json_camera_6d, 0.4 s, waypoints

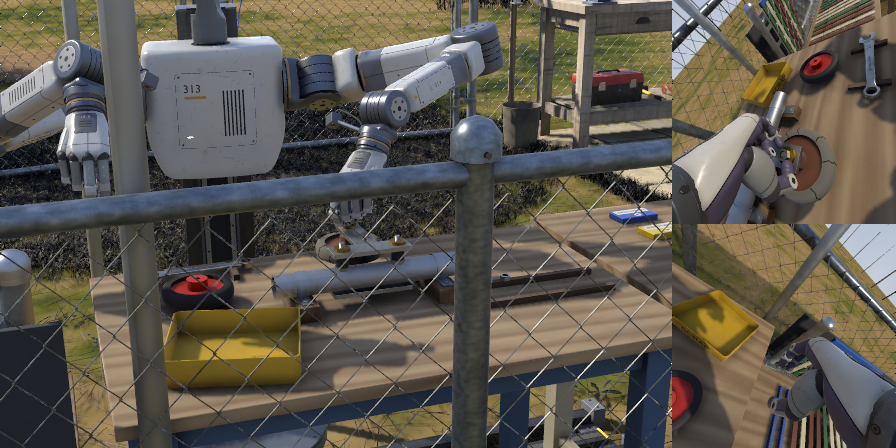R -368 -37 1507, 2 95 31, 17 31 -94, 48, tips 15 15 124, 24 78 125, 6 79 125, -10 40 66, -21 39 60. L 26 3 1736, 2 95 32, 53 -28 80, 10, tips 18 -29 107, 17 -65 108, 6 -43 73, -10 -40 64, -21 -39 58. Base. Camera 651, -2 -95 -31
{"right": {"position": [-0.368, -0.037, 1.507], "rotation": [0.986, -0.073, 0.150, 0.165, 0.306, -0.937], "gripper": 0.048, "thumb": [0.015, 0.015, 0.124], "index": [0.024, 0.078, 0.125], "middle": [0.006, 0.079, 0.125], "ring": [-0.010, 0.040, 0.066], "little": [-0.021, 0.039, 0.060]}, "left": {"position": [0.026, 0.003, 1.736], "rotation": [-0.847, -0.150, 0.510, 0.531, -0.283, 0.799], "gripper": 0.010, "thumb": [0.018, -0.029, 0.107], "index": [0.017, -0.065, 0.108], "middle": [0.006, -0.043, 0.073], "ring": [-0.010, -0.040, 0.064], "little": [-0.021, -0.039, 0.058]}, "base": [0.000, 0.000, 0.000]}

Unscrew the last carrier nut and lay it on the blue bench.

{"right": {"position": [-0.368, -0.037, 1.507], "rotation": [0.986, -0.072, 0.150, 0.165, 0.307, -0.937], "gripper": 0.049, "thumb": [0.015, 0.015, 0.124], "index": [0.024, 0.078, 0.125], "middle": [0.006, 0.079, 0.125], "ring": [-0.010, 0.040, 0.067], "little": [-0.021, 0.039, 0.060]}, "left": {"position": [0.026, 0.004, 1.735], "rotation": [-0.321, -0.291, 0.901, 0.947, -0.122, 0.298], "gripper": 0.010, "thumb": [0.018, -0.029, 0.107], "index": [0.017, -0.065, 0.108], "middle": [0.006, -0.044, 0.074], "ring": [-0.010, -0.040, 0.065], "little": [-0.021, -0.039, 0.060]}, "base": [0.000, 0.000, 0.000]}
